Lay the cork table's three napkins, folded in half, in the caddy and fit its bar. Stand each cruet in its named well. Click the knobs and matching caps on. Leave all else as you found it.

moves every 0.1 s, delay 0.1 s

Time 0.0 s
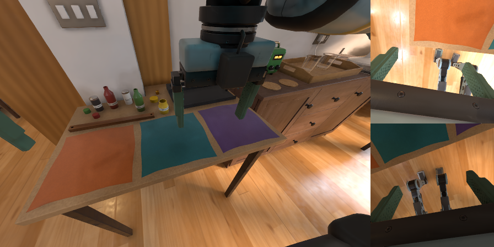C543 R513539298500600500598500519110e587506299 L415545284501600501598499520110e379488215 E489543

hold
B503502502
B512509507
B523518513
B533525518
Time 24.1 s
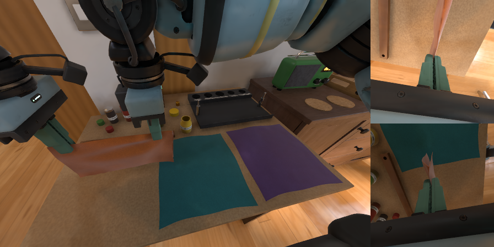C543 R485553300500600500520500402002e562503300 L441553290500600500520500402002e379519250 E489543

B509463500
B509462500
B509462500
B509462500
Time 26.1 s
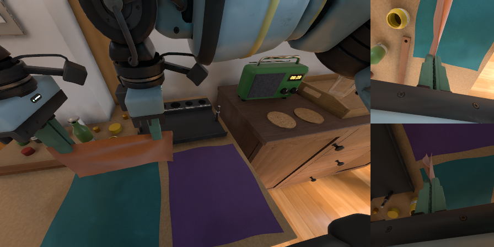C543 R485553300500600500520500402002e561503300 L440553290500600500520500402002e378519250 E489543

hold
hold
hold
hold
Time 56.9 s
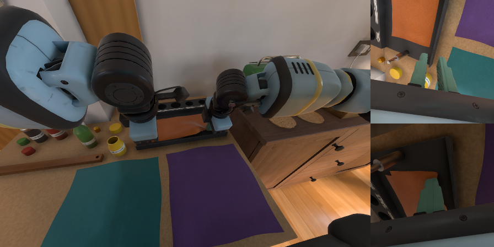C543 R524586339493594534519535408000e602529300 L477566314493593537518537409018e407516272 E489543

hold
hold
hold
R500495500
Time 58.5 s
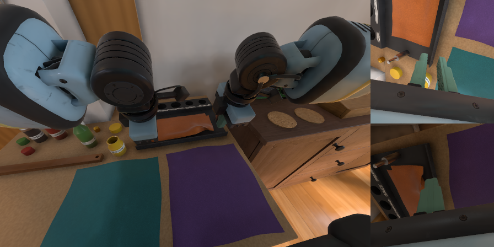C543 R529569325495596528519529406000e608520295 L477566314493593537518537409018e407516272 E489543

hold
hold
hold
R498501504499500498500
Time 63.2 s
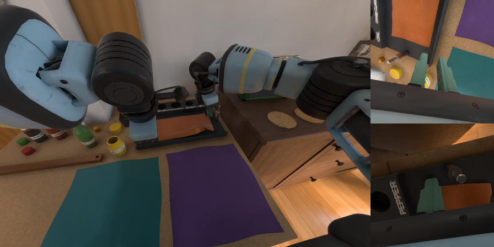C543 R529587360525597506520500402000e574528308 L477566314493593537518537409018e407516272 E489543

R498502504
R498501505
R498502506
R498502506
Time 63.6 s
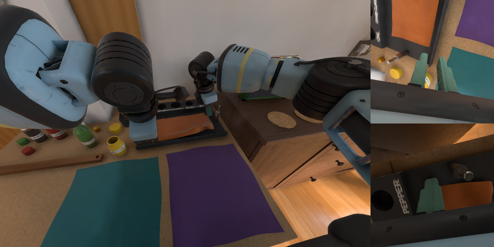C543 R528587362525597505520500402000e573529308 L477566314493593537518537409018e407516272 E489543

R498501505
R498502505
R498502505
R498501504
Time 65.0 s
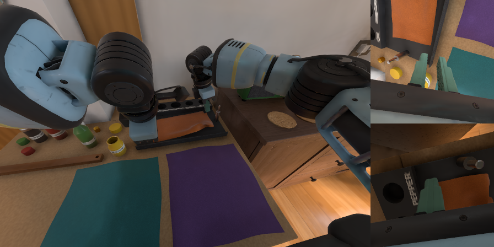C543 R526582365525597505520500402000e568527308 L477566314493593537518537409018e407516272 E489543

R496472490502499508500
R498476485501500509500
R500480480500500509500
R502485475499500507500
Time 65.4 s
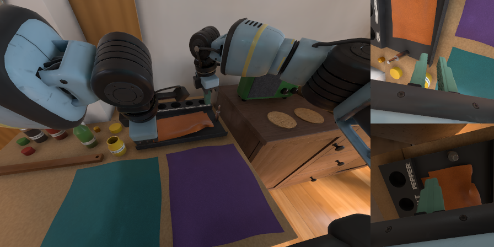C543 R524570360515598508520505402000e575522307 L477566314493593537518537409018e407516272 E489543

R504489473499500506500
R505494475499500504500
R505497479498500503500
R504498485
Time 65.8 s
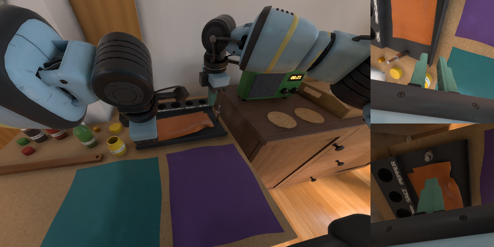C543 R526565349506599508520506402000e587520304 L477566314493593537518537409018e407516272 E489543

R503499490499500501500
R501500494
hold
hold
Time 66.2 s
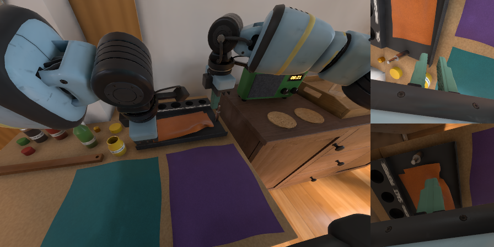C543 R527565344504600507520506402000e591520303 L477566314493593537518537409018e407516272 E489543

hold
R503502493500500500540e507498497 L503501496499500499532
R506503484500500500540e513498495 L507502491497500499500
R509503474499500501540e519500493 L512503485495500499500
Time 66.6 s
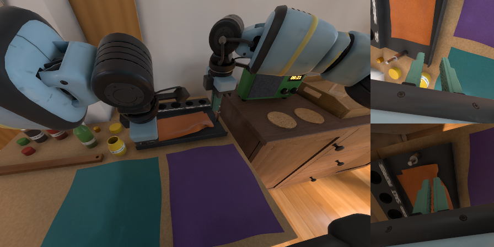C543 R528566342504600506520505402013e592520303 L478567313493593536518536409035e407517272 E489543

R510505467498500501529e522500491 L514505481493500499500
R511505464e523501490 L515505479492500499500
R512505464499500501500 L516505479492500498500
R512505464498500501500 L516504479492500498500
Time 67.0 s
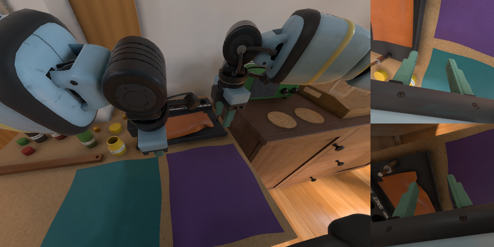C543 R532567328503600505520505402050e601520299 L484568304495596526519526405050e410517274 E489543

R512506464498500501500 L516504479492500499500
R511506464498500501500 L515505480492500499500
R511505464498500501500 L516505479492500498500
R511505464e517500488 L515504479492500498500e511502505
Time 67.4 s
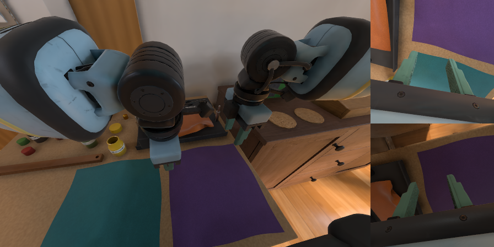C543 R537570313501600503520503402050e610522294 L491570295497599514519514403050e415519277 E489543

R512505464498500500500e517499488 L515504480493500499500e511500503
R511505468498500501500e514502489 L514504482493500499500
R508504474e512502491 L512504485494500499500
R506503481 L508502489496500499500
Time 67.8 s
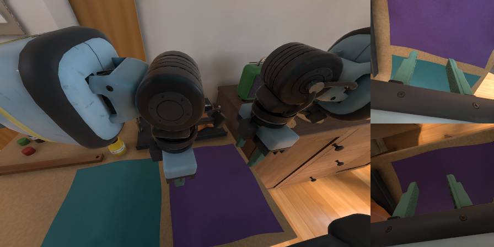C543 R542572298500600501520501402050e617523289 L497572287499600504520504402050e420520278 E489543

R504502487499500500500 L505501493497500499500
R502501494 L503501496
hold
R500500500 L500500500
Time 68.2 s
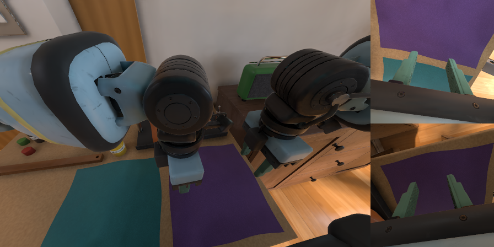C543 R543573294500600501520501402050e620523287 L499573284500600500520500402050e422521279 E489543

hold
R500501500
R500504500 L500504500
R500509499 L500510500
R500516499 L499516499
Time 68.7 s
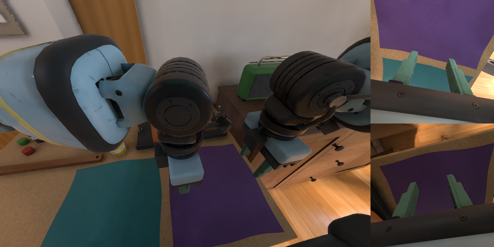C543 R543574293500600501520501402050e620523287 L499574284500600500520500402050e422521279 E489543

R500520499 L499520499
R500521498 L500522499
R500521498 L501522499
R500519499 L500520499
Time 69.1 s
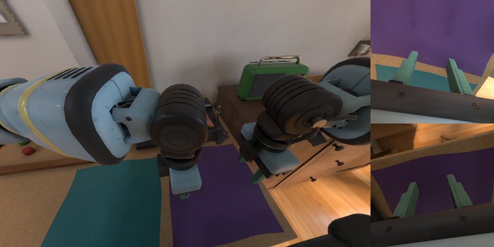C543 R543582293500600500520500402050e620527288 L499583284500600500520500402050e422526280 E489543

R500516499 L500516500
R500512499 L500512500
R500508499 L500507499
L500504499
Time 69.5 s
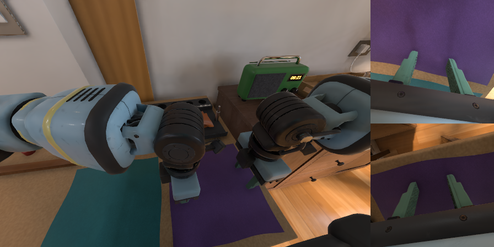C543 R543589292500600501520501402050e620531289 L499589284500600500520500402050e422530281 E489543

hold
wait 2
R500501500
R500502500 L500501500
R500503500 L500502501
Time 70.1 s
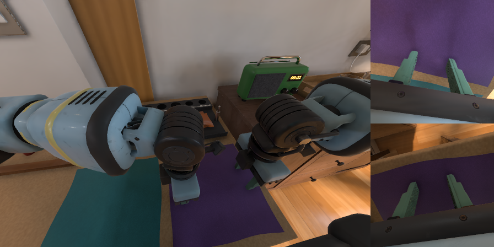C543 R543589292500600501520501402050e620531289 L499590284500600500520500402050e422530281 E489543

R500503500 L500503500
R500502500 L500503500
R500502500 L500503500
R500503500 L500503500
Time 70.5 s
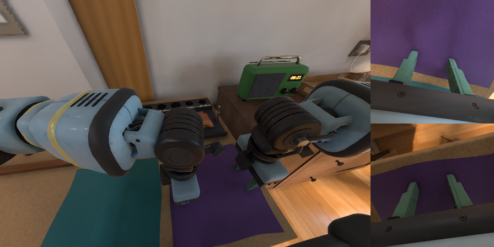C543 R543590292500600501520501402050e620532289 L499591284500600500520500402050e422531281 E489543

R500503500 L500503500
R500504500
hold
hold
R500503500500500500490 L500503500500500500490
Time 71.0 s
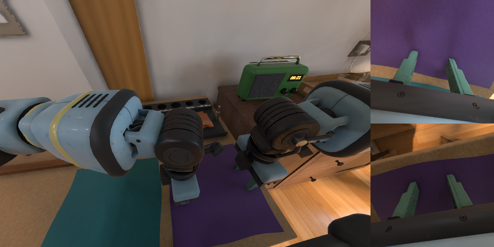C543 R543591292500600500520500402050e620532289 L499591284500600500520500402049e422532281 E489543

R500503500500500500490 L500503500500500500490
R500503500500500500490 L499503501501500500490
R500502500500500500490 L499503501501500500490
R500503500500500500490 L499503501500500501490
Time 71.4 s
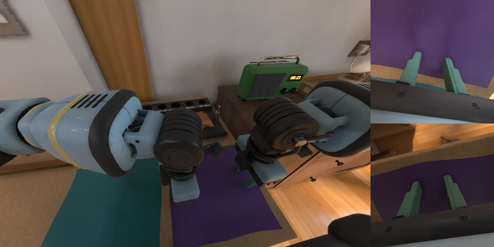C543 R543591292501600500520500402033e620532290 L499591283501600500519500402031e422532281 E489543

R500503501500500501490 L499502502500500501490
R500503501500500501490 L499502502501500500490
R501503501500500500490 L500503501501500500490
R500503501500500500490 L500503501500500500491
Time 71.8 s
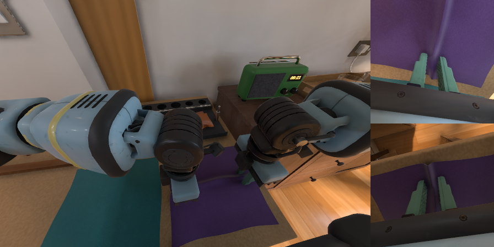C543 R543591292500600500520500402014e620532289 L499591284501600500519500402013e422532281 E489543

R500502501500500500494 L499503501500500500494
R500503501500500500494 L499503502500499500495
hold
L499503501500500501500
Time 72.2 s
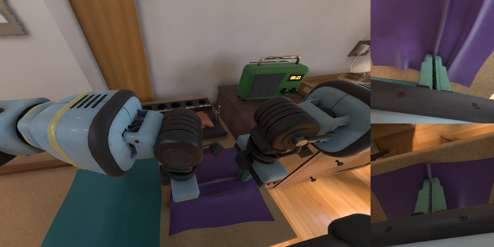C543 R543591292500600500520500402002e620532290 L499591284501600500520500402003e421532281 E489543

hold
hold
hold
hold
hold
hold
R501502500
hold
R500503501
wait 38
R501498501 L499498500
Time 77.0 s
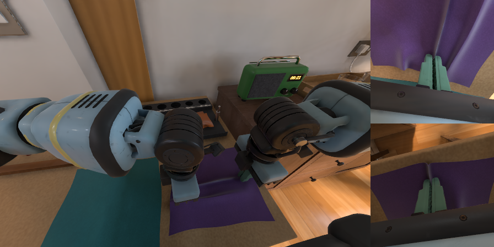C543 R543591292500600500520500402002e620533290 L499591284500600500520500402003e422532281 E489543

R501493501 L499493500
R500486501 L500485500
R500481500 L500480500500500500495
R500479500 L499478500
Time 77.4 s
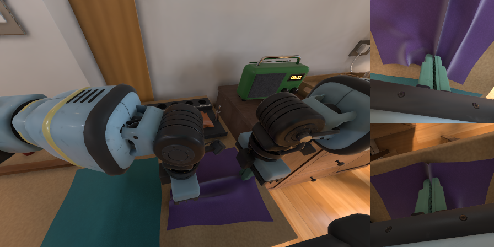C543 R543588292500600500520500402002e620531289 L499588283500600500520500402002e422530281 E489543

R500479501 L499479501
R500479501 L499479501
R500478501 L499479501
R500478501e499487498 L499478501
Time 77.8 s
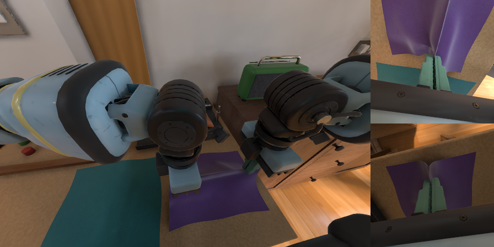C543 R543578293500600500520500402002e620527288 L499578284501600500519500402002e421525280 E489543

R499479501 L499479501
R499479502 L498479502
R498480504 L497480504
R496480506501500500500 L496481506501500501500e499487496
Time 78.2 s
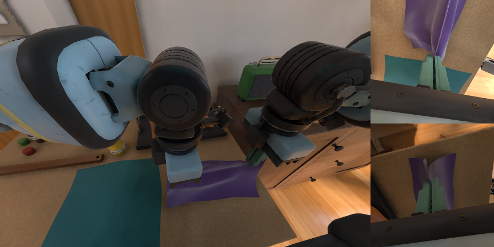C543 R542569293500600500520500402002e619523288 L498569285501600500520500402002e421521279 E489543

R494482508502500500500 L493481508502500501500e496487495
R492483511503500500500 L491483510503500501500e495489495
R490485513503500500500 L490485512
R489486514503500500500 L489486514503500501500
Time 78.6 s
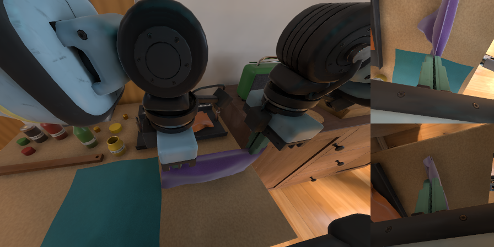C543 R540561297499600503520503402002e616519289 L496561288500600503520503402002e420516277 E489543

R489487514503500500500 L489487514503500501500
R490489512503500501500 L490489512503500501500
R492491511503500501500e493493502 L491491511
R494494508e494493501 L494494509502500500500
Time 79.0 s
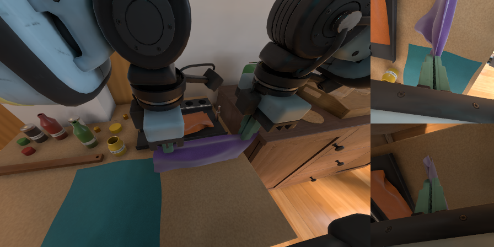C543 R535555302499600507520507402002e611516292 L491555294499600506519507402002e417513275 E489543

R496496506 L496496506
hold
R500500501501500500500
R500500500
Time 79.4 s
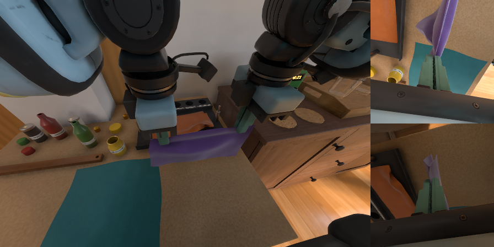C543 R533553305498600508520509402002e609514292 L489553296499600508519508402002e416513275 E489543

hold
L499500500
hold
hold
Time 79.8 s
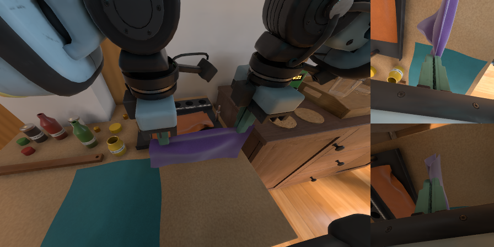C543 R533553305498600509520509402002e609514292 L489553296499600508519508402002e416513275 E489543

hold
hold
hold
hold
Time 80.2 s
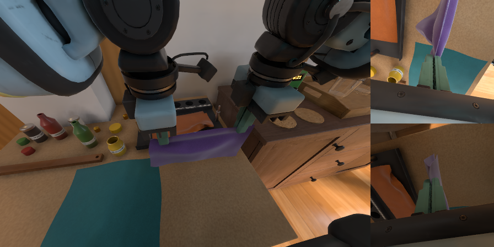C543 R533553305498600509520509402002e609514292 L489553296499600508519508402002e416513275 E489543

hold
hold
L500500500
hold
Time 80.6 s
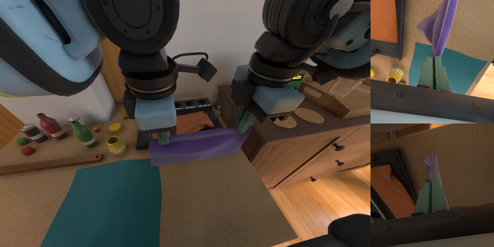C543 R533553305498600509520509402002e609514292 L489553296499600508519508402002e416513275 E489543

hold
hold
R497499505501500500500 L496499505502500501500
R492499512502500500500 L492498512503500501500
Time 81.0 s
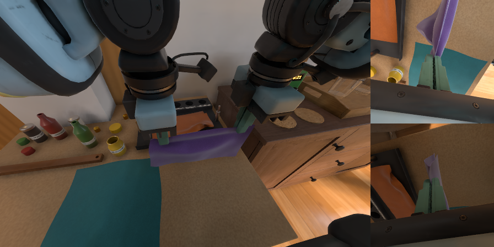C543 R533553305498600509520509402002e609514292 L489553296499600508519508402002e416513275 E489543

R488498519504500501500 L488497519504500501500
R485497524505500501500 L485497524505500501500
R485496526506500501500 L485497526506500501500e492497496
R486497528506500501500 L486497528506500501500
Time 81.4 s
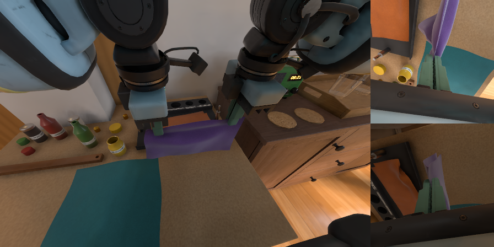C543 R529552312497599514520514403002e605514295 L485552304497599514519514403002e414513274 E489543

R489498529507500501500 L489498529506500501500
R490499530507500501500 L491499530507500501500
R491499530507500502500 L492499530507500502500
R492499530507500502500e493500503 L492499530507500502500
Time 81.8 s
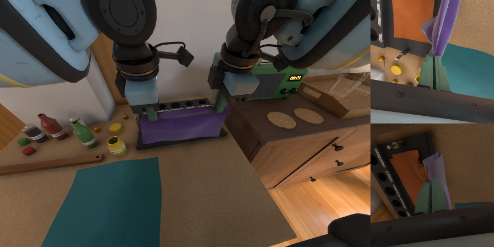C543 R523552325496597523519523405002e599514297 L479552316496597523519523405002e412514274 E489543

R493499530507500502500e493498502 L493499530508500501500
R493499530508500501500 L493499530508500501500
R493499530508500501500 L493499531507500501500e504498501
R493499531507500502500 L494500531507500501500
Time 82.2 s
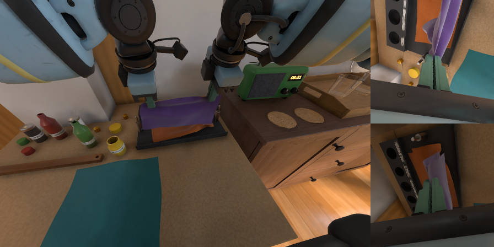C543 R520551338494594533519534408002e596513299 L476551329494594533519533408002e413514274 E489543

R494499531507500502500 L494499530507500502500
R494500530507500501500 L494500530507500502500
R494500530507500501500 L494499531507500501500
R493499531507500502500 L494499530507500501500
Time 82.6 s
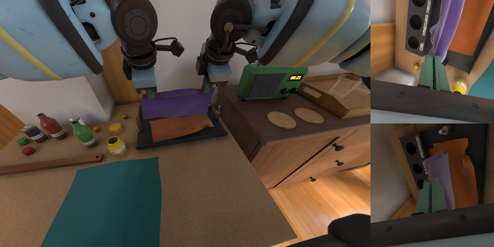C543 R517551351492590542518543412002e592515301 L473551343492591542518542411002e416515275 E489543

R494499530506500502500 L494500530507500501500
R494500529506500501500 L494500530507500501500
R494500526506500501500 L495500526506500501500e508501503
R495500522505500501500 L496500522505500501500
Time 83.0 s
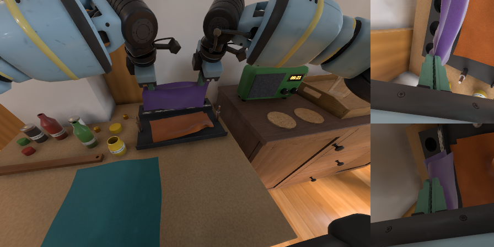C543 R515551364490586550517551416002e588517303 L470551356490586550517551416002e419517277 E489543

R497500516504500501500 L497499516504500501500
R498500511 L498500511
L499500506501500500500
R500500501
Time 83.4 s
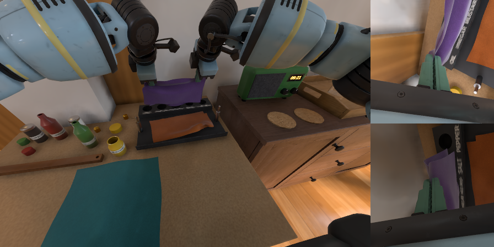C543 R513551372489583555517556419002e585518304 L469551363489583554516555418002e422517278 E489543

R500500500501500500500
hold
hold
hold
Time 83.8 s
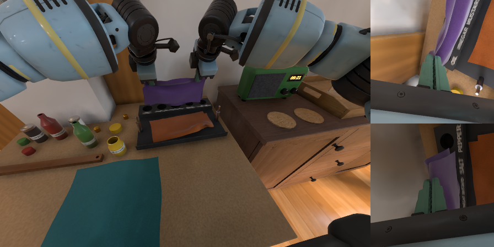C543 R513551372489583555517556419002e585518304 L469551364489583555516556419002e422518278 E489543

hold
hold
hold
hold
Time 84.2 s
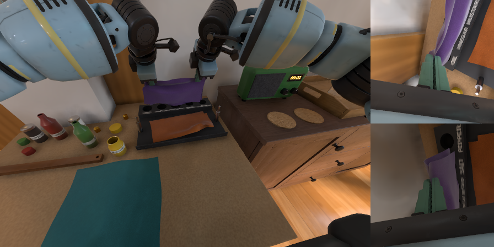C543 R513551372489583555517556419002e585518304 L469551364489583555516556419002e422518278 E489543

hold
hold
hold
R500500501
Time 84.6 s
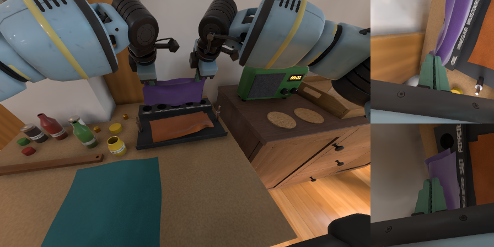C543 R513551372489583555517556419002e585518304 L469551364489583555516556419002e422518278 E489543

R499500504501500500500 L499500504502500501500
R498500509503500501500 L498500509503500501500
R497501515504500501500 L497501515505500501500
R496501518505500501500 L497502518506500501500
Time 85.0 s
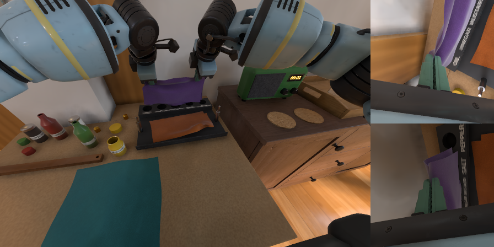C543 R513550374489581557516558420002e584519304 L469551366489582556516558420002e423518279 E489543

R495502519507500501500 L497502520506500501500
R496503520507500501500 L496502520507500501500
R497504520506500501500 L496503520507500501500
R496505519506500502500e496503501 L497505519506500501500
